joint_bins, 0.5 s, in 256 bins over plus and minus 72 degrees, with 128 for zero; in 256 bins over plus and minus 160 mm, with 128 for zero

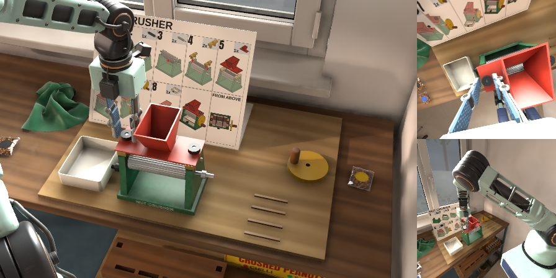R joints -63 57 -56 95 55 59 156, 505 235 180, 0 1 -100, 21 -98 -1, 34. Torso joints 450. Base. Camera -100 -344 948, 61 37 -70, 52 -85 0

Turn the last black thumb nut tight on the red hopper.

136 120 143 128 113 120 49 62 127 128 128 128
